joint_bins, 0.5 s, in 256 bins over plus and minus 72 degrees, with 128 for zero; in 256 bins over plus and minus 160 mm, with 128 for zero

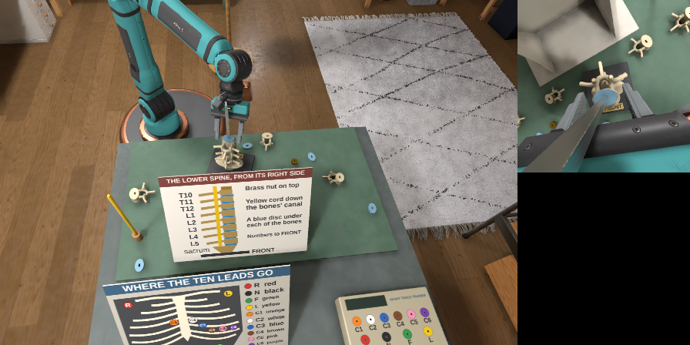R joints -84 -4 104 -24 67 -115, 206 595 202, 39 19 -90, 43 -90 0, 61. Base. Camera 672 1024 989, -45 -29 -84, -60 80 4

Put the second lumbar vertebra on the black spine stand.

125 124 130 130 125 132 142 128 128 128
